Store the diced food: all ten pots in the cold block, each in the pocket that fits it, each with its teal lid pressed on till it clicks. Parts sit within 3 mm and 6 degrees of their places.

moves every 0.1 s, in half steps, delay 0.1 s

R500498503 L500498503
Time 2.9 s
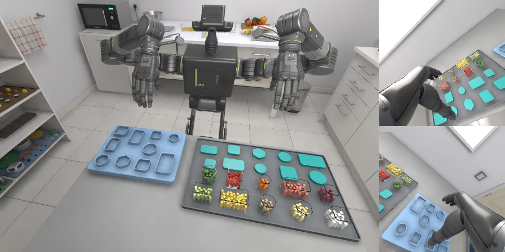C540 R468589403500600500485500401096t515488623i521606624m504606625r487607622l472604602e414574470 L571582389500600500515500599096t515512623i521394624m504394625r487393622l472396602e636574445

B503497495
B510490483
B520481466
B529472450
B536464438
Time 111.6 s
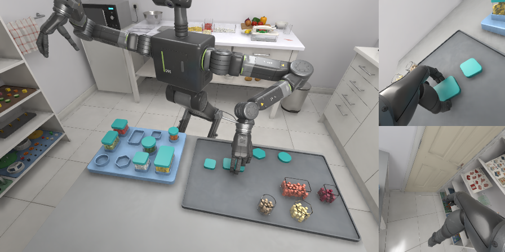C540 R367567454500600500423500436096t515488623i521606624m504606625r487607622l472604602e361564529 L546654377500600500519500598054t515488624i523419625m506418625r490460566l478461560e616588444

Lt500496500i500505500m500505500
Lt500499500i501500500m501500500
L497500500t501486498i500505499m500505498r500500498l501500499
Lt502472495i499512498m500511497r500500497l501500497
Lt503464490i498518496m499517495r500500497
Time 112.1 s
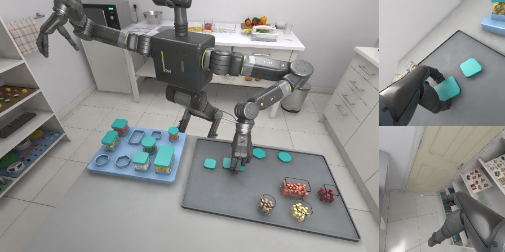C540 R367567454500600500423500436096t515488623i521606624m504606625r487607622l472604602e361564529 L546654377500600500519500598048t515485624i524422625m507422625r490460565l479461558e615588444

L499494499r500500497l501500497
L500486500t503465490i498520496m499519495r500500497
L504466496r500500497l500500498
L511440492r500500497l500500498
L527424479e508508526
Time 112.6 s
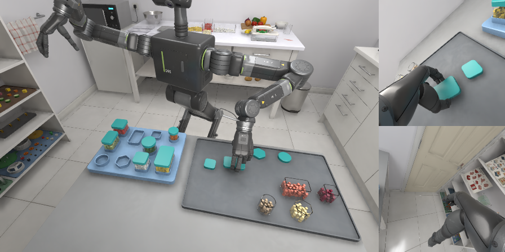C540 R367567454500600500423500436096t515488623i521606624m504606625r487607622l472604602e361564529 L547648376500600500519500598047t515484624i523423625m506423625r490460560l479460555e616588446

L552426467t503464490r500499497l500499498e509512530
L574444450e508510528
L590468441e505504520
L600486434i499519496r500499498l500499498e504502513
L602496433e501500501
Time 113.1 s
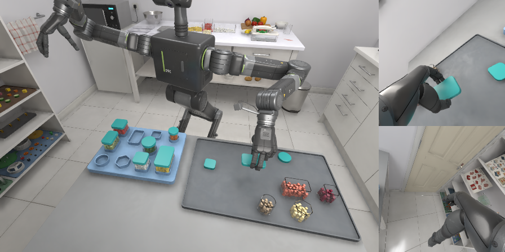C540 R367567454500600500423500436096t515488623i521606624m504606625r487607622l472604602e361564529 L566636365500600500519500598047t516485625i523423625m506423625r490459557l479459552e617590452

L602500433e499500493
L600500434t502464489r499498499e499498484
L593498438e496498479
L579498449e495498477
L556496463
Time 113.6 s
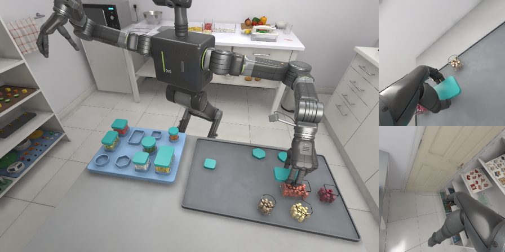C540 R368567454500600500423500436096t515488623i521606624m504606625r487607622l472604602e361564529 L590636349500600500519500598047t515484624i524423625m506423625r490457556l478459551e616590448

L534498478
L514498489
hold
hold
hold
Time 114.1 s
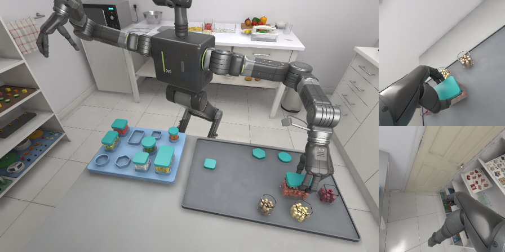C540 R368567454500600500423500436096t515488623i521606624m504606625r487607622l472604602e361564529 L595636346500600500519500598047t515484624i524423625m506423625r490457556l478459551e616589446

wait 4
L499500501
L499504501
L499510501
L499512499
L499512499
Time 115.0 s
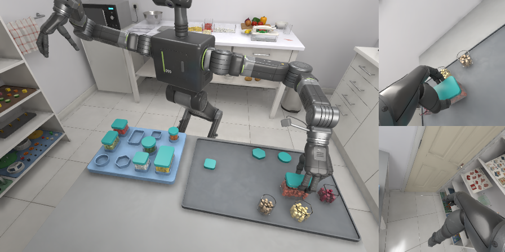C540 R368567454500600500423500436096t515488623i521606624m504606625r487607622l472604602e361564529 L595638346500600500519500598047t515484624i524423625m506423625r490457556l478459551e616589446

L497510500
L497510500
L497510500
L497510500
L499510501
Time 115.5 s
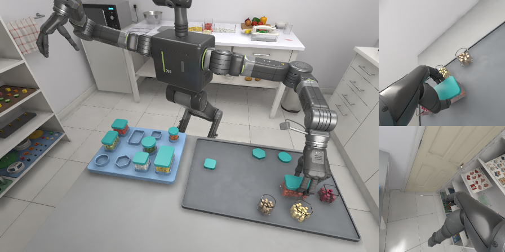C540 R368567454500600500423500436096t515488623i521606624m504606625r487607622l472604602e361564529 L595641346500600500519500598047t515484624i524423625m506423625r490457556l478459551e616589446

L499510501
L499510499
L500514500
L500518500
L500518500
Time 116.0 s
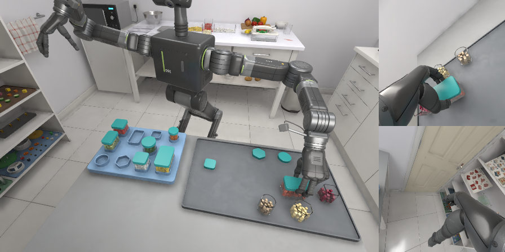C540 R367567454500600500423500436096t515488623i521606624m504606625r487607622l472604602e361564529 L595643346500600499519501598047t515485624i524423625m506423625r490457556l478459551e616589446

L500518500
Lt504464490
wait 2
L500504500
L499490501
L493458501
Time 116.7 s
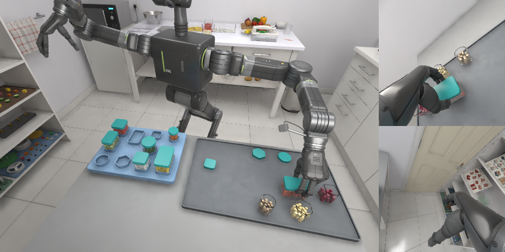C540 R367567454500600500423500436096t515488623i521606624m504606625r487607622l472604602e361564529 L595642346500600500519500598047t515485624i524423625m506423625r490457556l478459551e616589446

L479422501500504500500e499504499
L446398505500514500500e497502489
L411394508500522500500e493498473
L382404513500528500500e489490463
L368420516500532500500e485488453
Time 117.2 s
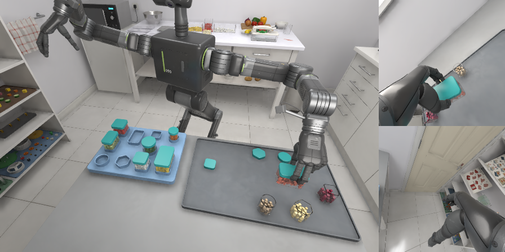C540 R368567454500600500423500436096t515488623i521606624m504606625r487607622l472604602e361564529 L580621348500600500531500595047t515485624i524423625m506423625r490457556l478459551e615588442

L362448519500536500500e482488453
L365476524501536499500
L367492529500534500500
L366496531501534501500
L369498534501534501500
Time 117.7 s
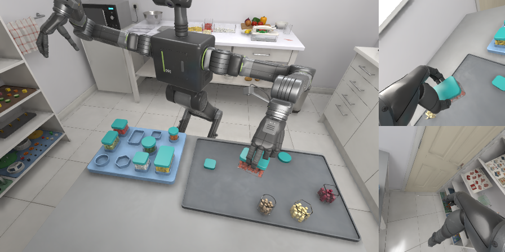C540 R367567454500600500423500436096t515488623i521606624m504606625r487607622l472604602e361564529 L546614354501600500558500582047t515485624i524423625m506423625r490457556l478459551e610585430

L371498539500536500500t504463489m500517495
L372498543500536500500
L375498546501534501500
L375498549500536503500
L377498551499536501500
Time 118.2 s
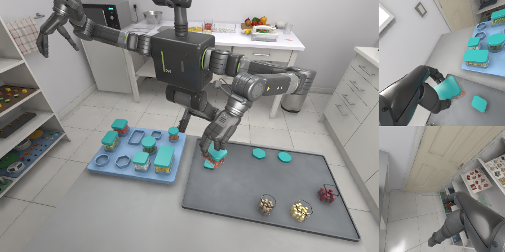C540 R367567454500600500423500436096t515488623i521606624m504606625r487607622l472604602e361564529 L515615364501600500580500560047t516485624i524423625m507423625r490457556l478459551e601581415

Re500500500 L379498556500534500500e440478438
L380498560500534500500e436476437
L381496561501534501500e428476439
L383498566501536501500e419480439
L386496569500534500500e413480445
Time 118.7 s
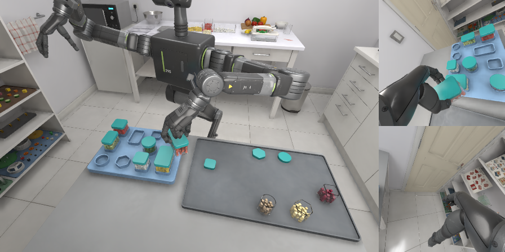C540 R367567454500600500423500436096t515488623i521606624m504606625r487607622l472604602e361564529 L484615379501600500594499534047t516485624i524423625m507423625r490457556l478459551e584576400

L387498573499534501500e406482449
L388496577500536503500e400482454
L392498579501536501500
L391502583501534501500
L395512584500534500500
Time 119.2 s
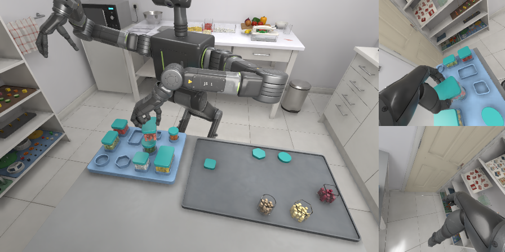C540 R367567454500600500423500436096t515488623i521606624m504606625r487607622l472604602e361564529 L456615397501600500600499504047t516485624i524423625m507423625r490457556l478459551e558572388

L407534579499530501500e393506481
L422554569500526503500e408516488
L450568549501518501500
L475568526501510501500
L494550508
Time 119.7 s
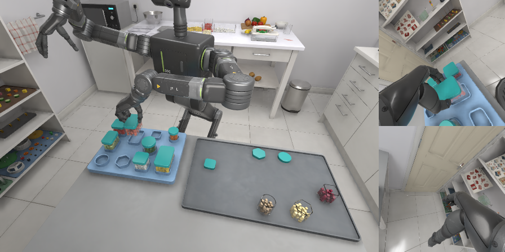C540 R367568454500600500423500436096t515488623i521606624m504606625r487607622l472604602e361564529 L438628412501600500599499484047t516485624i524423625m507423625r490457556l478459551e537577385

L503528503
L504508501499500501500
hold
hold
hold
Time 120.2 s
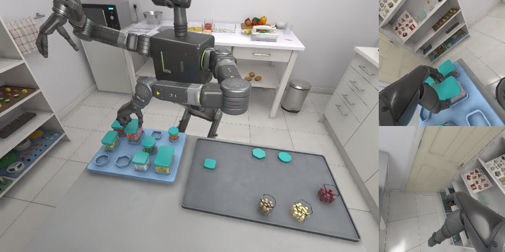C540 R367568454500600500423500436096t515488623i521606624m504606625r487607622l472604602e361564529 L438632412500600500599500484047t516485624i524423625m507423625r490457556l478459551e537579385

hold
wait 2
L506498500
L508498500
hold
hold
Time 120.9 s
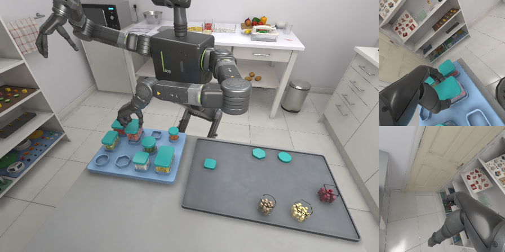C540 R367568454500600500423500436096t515488623i521606624m504606625r487607622l472604602e361564529 L439632412500600500599500484047t516485624i524423625m507423625r490457556l478459551e538579385

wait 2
L503500503494500500500
L503502503489500503500
L503504506487502504500
L504504507491502503500
L505504509494500500500
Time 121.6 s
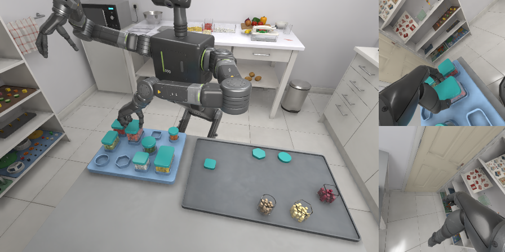C540 R367568454500600500423500436096t515488623i521606624m504606625r487607622l472604602e361564529 L439633413499600493599500483047t516485624i524423625m507423625r490457556l478459551e537578385

L504502507
L503502500504500499500
L503506494510500499500
L502506490513500499500
L502508493510500499500t505463489
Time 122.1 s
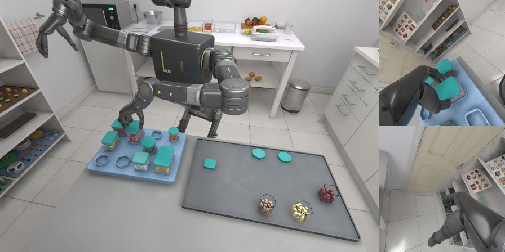C540 R367568454500600500423500436096t515488623i521606624m504606625r487607622l472604602e361564529 L439635413500600496599500483047t516485624i524423625m507423625r490457556l478459551e537580385

L501508496507500499500
L503508500
L503508500
L503508500e500498500
hold
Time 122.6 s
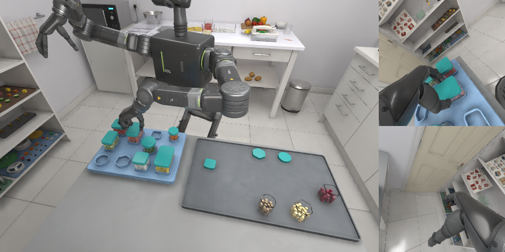C540 R367568454500600500423500436096t515488623i521606624m504606625r487607622l472604602e361564529 L439637412500600500599500483047t517485624i524423625m507423625r490457556l478459551e537582385

hold
Lt502463489
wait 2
Lt501477496i499511499m499511498
Lt500496500i500502500m500502500
L503496500t500501500i500499500m500499500
Lt500501500i500499500m500499500
Lt501501500i500498500m500498500
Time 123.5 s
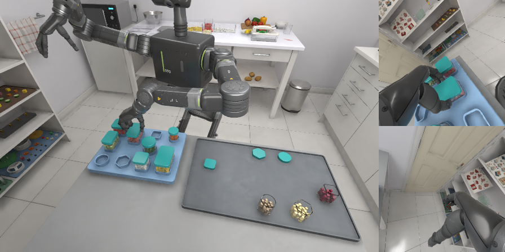C540 R367568454500600500423500436096t515488623i521606624m504606625r487607622l472604602e361564529 L439638412500600500599500483052t517487624i524421625m507421625r490457556l478459551e537581385

L503496500t500502500i500498500m500498500
L504486499t500506500i500494500m500494500r500502502l500501501
L507474499t499504500m500495500r500501504l500501503
L519462488t499502500i500498500m500498500r500503505l501503504
L534458475t499499500r500501506l501501505
L562468454500502500500r500500504
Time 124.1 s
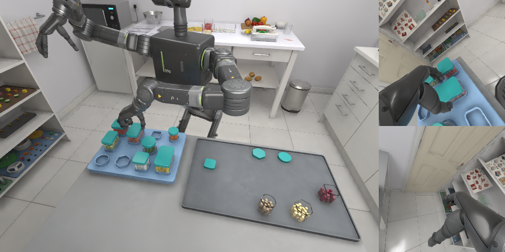C540 R367568454500600500423500436096t515488623i521606624m504606625r487607622l472604602e361564529 L441632410500600500599500483061t516492624i524416625m507416625r490460560l478461554e541579385

L586484439500504500500t499499500r500500504l501500503
L603496431500506500500l500500502e607510519
L609500431r500500502l500500502e608510526
L610498438500504500500e601508533
L611498443501504499500r500500501e598512539
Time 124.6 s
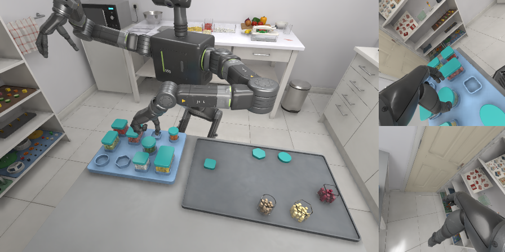C540 R367568453500600500423500436096t515488623i521606624m504606625r487607622l472604602e361565529 L463630395500600500598500480059t515491624i524416625m507416625r490460565l478461559e567581390

L616496447500506500500e598510547
L620500451500506500500e591510551
L621500458e584506555
L622500466501504499500
L624504470500506497500
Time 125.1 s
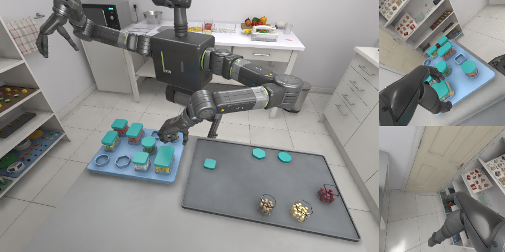C540 R367567454500600500423500436096t515488623i521606624m504606625r487607622l472604602e361564529 L492630383499600500597501477059t515491624i524416625m507416625r490460566l478461559e589583404

L624512475
L611526482500504500500
L595538486500504500500
L565538493
L534526498
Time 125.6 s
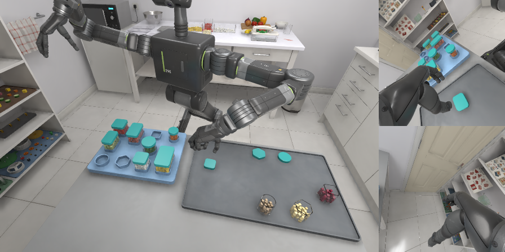C540 R367567454500600500423500436096t515488623i521606624m504606625r487607622l472604602e361564529 L520636378499600500596501473059t515491624i524416625m507416625r490460566l478461559e602584417

L510512499
hold
L500500500
hold
hold
hold
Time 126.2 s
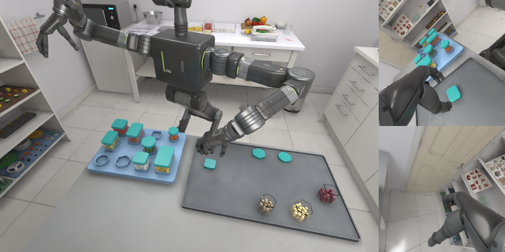C540 R367567454500600500423500436096t515488623i521606624m504606625r487607622l472604602e361564529 L523638378500600500596500473059t515491624i524416625m507416625r490460566l478461559e603584418

hold
L496498501
hold
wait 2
L497516500
L497536500
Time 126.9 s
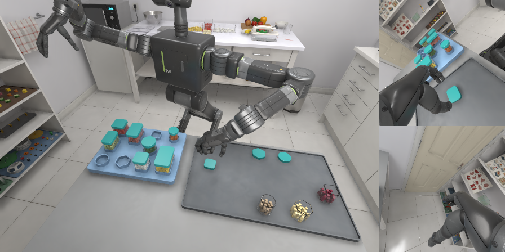C540 R367567454500600500423500436096t515488623i521606624m504606625r487607622l472604602e361564529 L522639378500600500596500473059t515491624i524416625m507416625r490460566l478461559e603584418

L500554500
L500560500
L500554500
L499542501
L500526500500500500500
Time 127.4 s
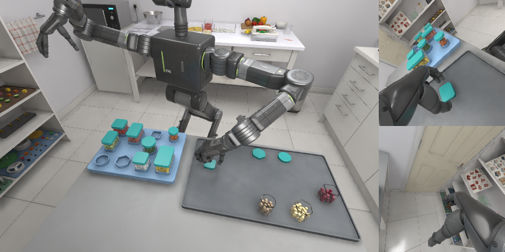C540 R367567454500600500423500436096t515488623i521606624m504606625r487607622l472604602e361564529 L522652378500600500596500473059t515491624i524416625m507416625r490460566l478461559e602586416

L500514500
L500506500
hold
hold
Lt500497500i500503500m500503500
Lt500495500i500505500m500505500
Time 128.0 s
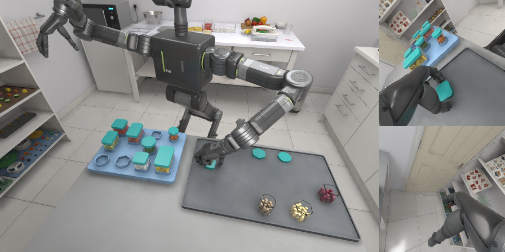C540 R367567454500600500423500436096t515488623i521606624m504606625r487607622l472604602e361564529 L522654378500600500596500473058t515490624i524417625m507417625r490460566l478461559e601586416

Lt500495500i500505500
Lt500495500i500505500m500505500
Lt500496500i500505500m500505500
Lt500496500i500505500m500505500
Lt500496500i500505500m500505500
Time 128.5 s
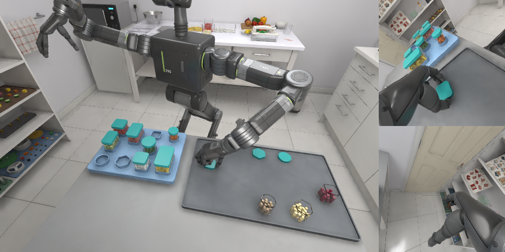C540 R367567454500600500423500436096t515488623i521606624m504606625r487607622l472604602e361564529 L522654378500600500596500473045t515484625i524425626m507424625r490460566l478461559e601586416

Lt500501500i499500500m500505500
Lt500499500i500501500m500501500
Lt501486498i499507499m499505499r500500499l500500499
Lt502472493i499514497m499511496r500500497l501500497
Lt503463488i498519495m499517494
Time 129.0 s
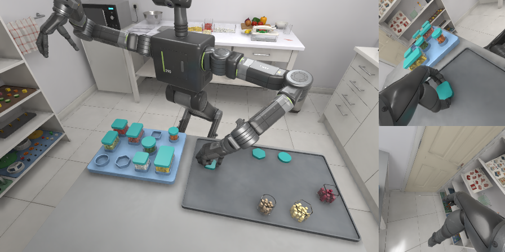C540 R367567454500600500423500436096t515488623i521606624m504606625r487607622l472604602e361564529 L522654378500600500596500473041t515482624i524426626m506426625r490460565l478461558e601586416

L500498500t503465489r500500497
L500488500t503465489i498521495m500518494r500500497l501499498
L501476499l501499498
L509448497500496500500r500500497l500500498
L521428493500488500500r500500497l500500498
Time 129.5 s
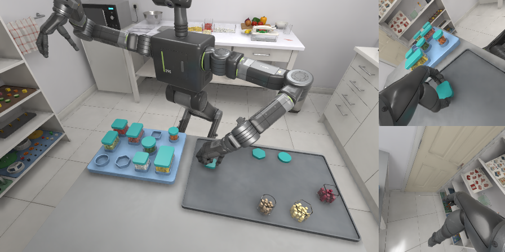C540 R367567454500600500423500436096t515488623i521606624m504606625r487607622l472604602e361564529 L523650378500600500596500473040t515481624i524427626m507426625r490460561l479460554e602586417

L547422482500476500500
L574434473500464500500r500499497l500499498
L595458464500454500500
Re500498500 L607480461501450499500e536500566
L614496457501446499500
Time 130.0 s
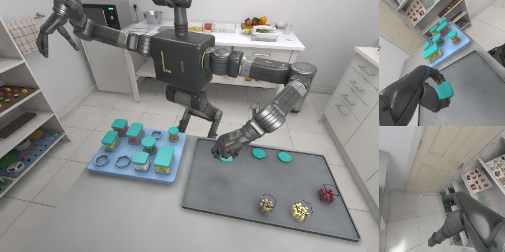C540 R367567454500600500423500436096t515488623i521606624m504606625r487607622l472604602e361564529 L541637371500600500600500504040t515481624i524427626m507426625r490459557l479459552e611583431

L611498457500446500500t504464488r500499499l500499499
L610500458500446500500
L610498458499446499500
L611498457499446499500r499498499
L611498457500446497500
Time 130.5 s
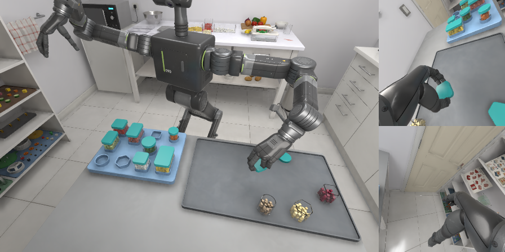C540 R367567454500600500423500436096t515488623i521606624m504606625r487607622l472604602e361564529 L570637361500600500587500549040t515481624i524427626m507426625r490458556l478458551e615582443

L611498457500446500500
L611498457500446500500
L608500457499446499500e501502504
L611498457500444497500
L607498458500446497500
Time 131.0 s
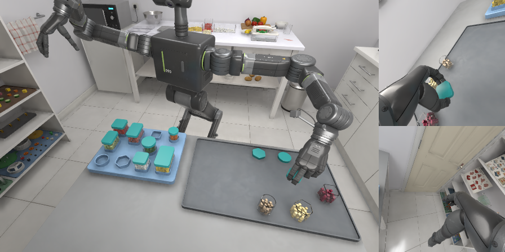C540 R368567454500600500423500436096t515488623i521606624m504606625r487607622l472604602e361564529 L598637350499600500555500584040t515481624i524427626m507426625r490457556l478458551e616582445

L604496458499448499500
L594498462499454499500
L580498468499460499500
L551498478500474497500
L524498488500486497500
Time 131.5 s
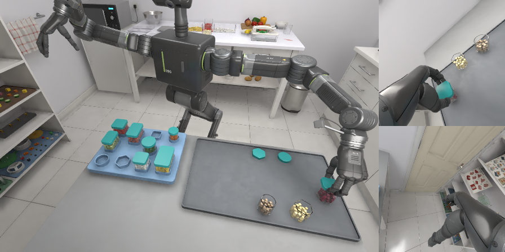C540 R368567454500600500423500436096t515488623i521606624m504606625r487607622l472604602e361564529 L620637342500600500521500598040t515481624i524427626m507426625r490457556l478458551e615581441

L507498496
hold
Lt505464488
hold
hold
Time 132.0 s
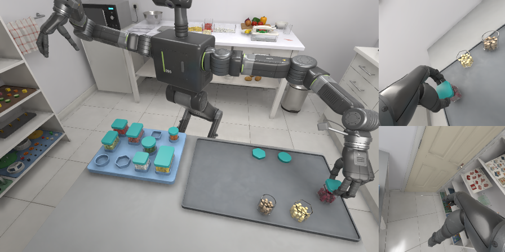C540 R368567454500600500423500436096t515488623i521606624m504606625r487607622l472604602e361564529 L621637341500600500519500598040t516481624i524427626m507426625r490457556l478458551e614581440

hold
L496496499
hold
L494496500
hold
hold
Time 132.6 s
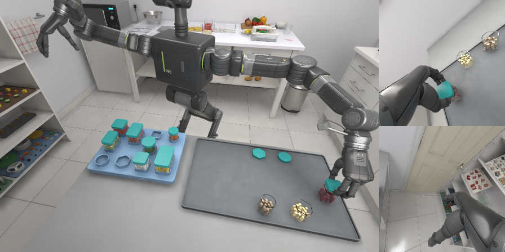C540 R368567454500600500423500436096t515488623i521606624m504606625r487607622l472604602e361564529 L621637341500600500519500598040t516481624i524427626m507426625r490457556l478458551e614581440

hold
L499500499
L499504499
L496508499
L497510500
L497512500
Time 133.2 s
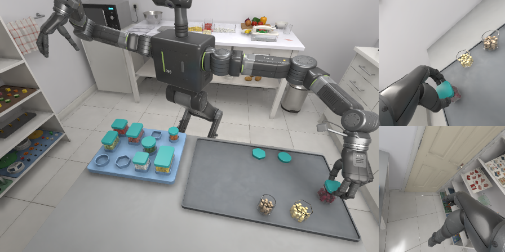C540 R368567454500600500423500436096t515488623i521606624m504606625r487607622l472604602e361564529 L621638341500600500519500598040t516481624i524427626m507426625r490457556l478458551e614581440

L497510500
L497510500
L497510500
L497510500
L497510500
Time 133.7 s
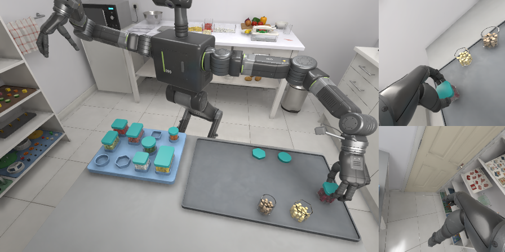C540 R368567454500600500423500436096t515488623i521606624m504606625r487607622l472604602e361564529 L621641341500600500519500598040t516481624i524427626m507426625r490457556l478458551e614582439

L497510500
L497510500
L497512500
L497516500
L500518500
